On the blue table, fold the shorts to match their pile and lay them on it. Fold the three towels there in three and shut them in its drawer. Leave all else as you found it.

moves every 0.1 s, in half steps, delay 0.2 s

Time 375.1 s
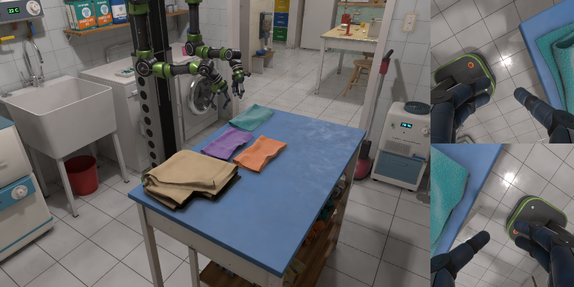C530 R501673654498600499400498497032t500475646i512524647m488524647e402620679 L530673697501600500540500408030t500524645i512477647m488477647e463619775

R468506454483484504500 L510488490
R457506438477478506500 L514484488t500502500i500498500m500498500
R445508424473474507500 L517478486
R437508417470470509500 L519474485t500502500i500498500m500498500
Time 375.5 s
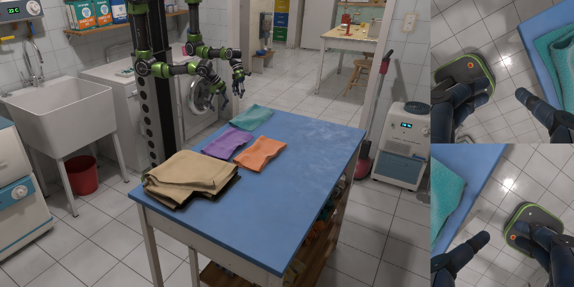C530 R498673649497600493400496492032t500475646i512524647m488524647e401620680 L531672696501600500540500408034t500526645i512475647m488475647e463619774

R435508411465468510500 L520472484t500501500i500499500m500499500
R435506411465468510500 L520472484t500502500i500498500m500498500
R437504413465468510500 L522472482t500501500i500499500m500499500
R437504413466466511500 L522472482t500502500i500498500m500498500
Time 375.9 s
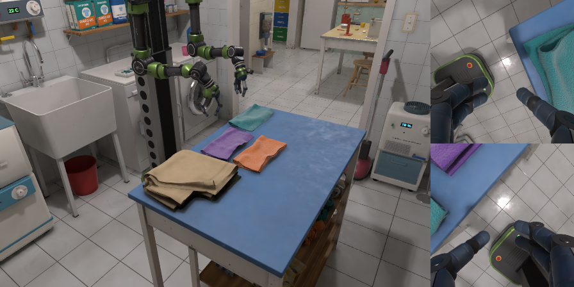C530 R488675635495597475403489477032t500475646i512524647m488524647e397619682 L534668693501600500540500408037t500528645i512473647m488473647e466620771

R436504415466466511500 L522472482
R436502415468464513500 L522470482t500502500i500498500m500498500
R436502418469464512500 L522470482
R437500420469464512500 L523470481t500502500i500498500m500498500
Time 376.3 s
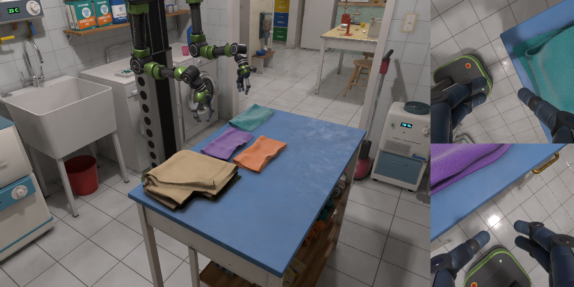C530 R477676618496589455411476460032t500475646i512524647m488524647e394618687 L539663690501600500540500408042t500530646i512471647m488471647e471620767

R439500423469464512500 L522472482
R441500426469464512500 L522472482t500502500i500498500m500498500
R444500430470464513500 L521472485
R443498432470464513500 L521472485t500502500i500498500m500498500
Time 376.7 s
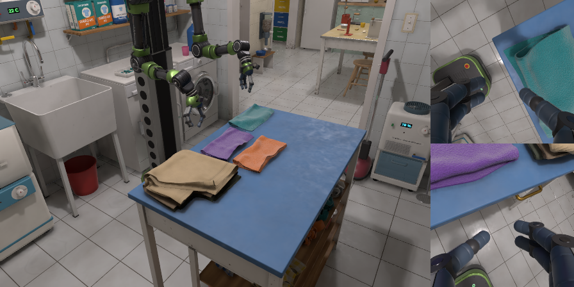C530 R468676606501581442421465449032t500475646i512524647m488524647e393618691 L542659687501600500540500408045t500532646i512470647m488470647e474619764

R443498435470462513500 L520474486t500501500
R444498437473462514500 L519476485t500502500i500498500m500498500
R447498442473462514500 L517478486t500501500
R450498445473462514500 L517478486t500502500
